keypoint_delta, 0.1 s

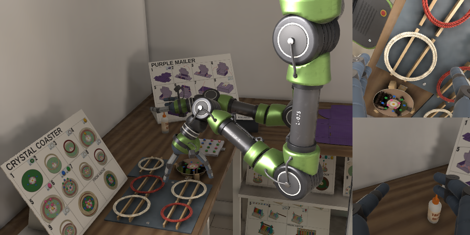R -101 612 1656, -75 18 63, 64 -2 77, 72, tips 0 -45 146, 12 44 147, -12 44 147. L 3 691 1194, 1 100 0, -99 1 -13, 126, tips 0 75 145, 12 -74 147, -12 -74 147. Base. Camera 1546, -2 38 93, 100 5 0

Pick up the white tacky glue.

R516531485511496522507499501t500509499i500493500m500493500 L500500500500500500500500499
